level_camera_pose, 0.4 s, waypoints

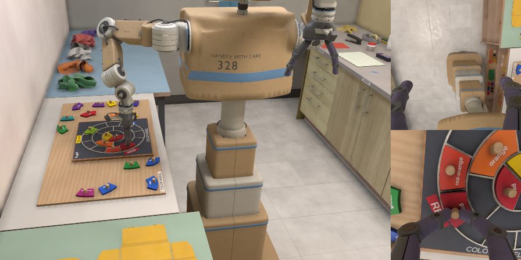R -263 845 1388, -2 100 2, -31 -2 95, 6, tips 0 -13 145, 0 10 146. L 353 389 1063, 0 100 0, -99 0 -17, 126, tips 0 75 146, 0 -74 147. Base. Camera 897, 1 49 87, 100 -3 0
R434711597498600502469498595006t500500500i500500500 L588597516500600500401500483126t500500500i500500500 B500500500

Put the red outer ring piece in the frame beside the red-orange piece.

R434713597498600502469497595000t500511495i500483492
